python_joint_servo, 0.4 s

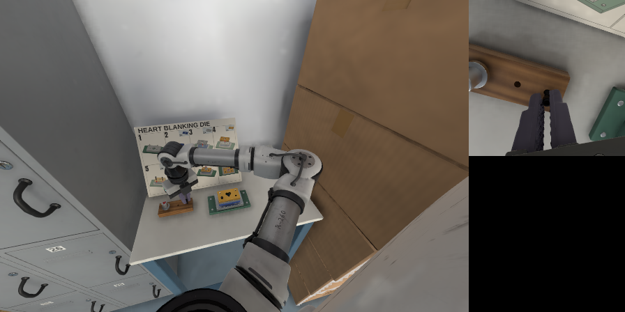R joints 66 98 -90 119 -83 85 37, 666 -45 53, 1 1 -100, 27 -96 0, 8. Torso joints 617. Base. Camera 246 -40 570, 69 -36 -63, -47 -89 0
arm.servo_j([1.149, 1.709, -1.575, 2.073, -1.455, 1.491, 0.650])
arm.gripper.move(0.008)
torso.move(0.617)
base.move(0.000, 0.000, 0.000)

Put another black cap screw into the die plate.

arm.servo_j([1.162, 1.724, -1.510, 2.070, -1.411, 1.540, 0.578])
arm.gripper.move(0.000)
